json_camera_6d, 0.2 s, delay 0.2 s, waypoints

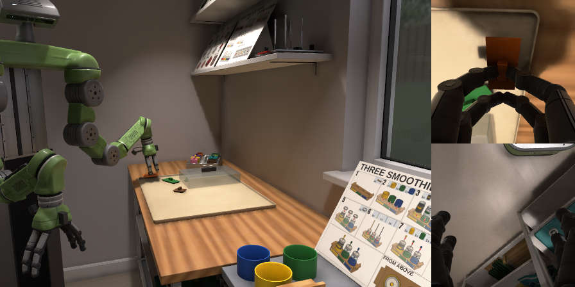R -433 309 901, 1 99 16, 45 -15 88, 126, tips 18 -74 147, 18 74 147, -18 74 147, -18 -74 147. L -332 146 1779, 18 96 22, -31 -15 94, 6, tips 18 10 146, 18 -12 146, -18 -5 144, -18 6 143. Base. Camera 480, -1 -99 -16
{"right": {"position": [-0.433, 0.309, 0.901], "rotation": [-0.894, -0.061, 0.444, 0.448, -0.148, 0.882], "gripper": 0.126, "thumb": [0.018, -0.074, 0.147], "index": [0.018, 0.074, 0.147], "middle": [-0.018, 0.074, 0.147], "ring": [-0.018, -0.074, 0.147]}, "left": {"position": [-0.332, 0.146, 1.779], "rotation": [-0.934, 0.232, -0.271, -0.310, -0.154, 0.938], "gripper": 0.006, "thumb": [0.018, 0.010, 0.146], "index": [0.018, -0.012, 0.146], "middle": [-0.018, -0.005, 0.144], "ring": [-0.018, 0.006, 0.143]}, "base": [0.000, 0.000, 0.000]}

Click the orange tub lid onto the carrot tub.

{"right": {"position": [-0.433, 0.309, 0.900], "rotation": [-0.894, -0.064, 0.444, 0.448, -0.154, 0.881], "gripper": 0.126, "thumb": [0.018, -0.074, 0.147], "index": [0.018, 0.074, 0.147], "middle": [-0.018, 0.074, 0.147], "ring": [-0.018, -0.074, 0.147]}, "left": {"position": [-0.277, 0.115, 1.758], "rotation": [-0.975, 0.165, 0.150, 0.125, -0.150, 0.981], "gripper": 0.000, "thumb": [0.018, -0.006, 0.138], "index": [0.018, 0.013, 0.133], "middle": [-0.018, 0.011, 0.136], "ring": [-0.018, -0.010, 0.135]}, "base": [0.000, 0.000, -0.001]}
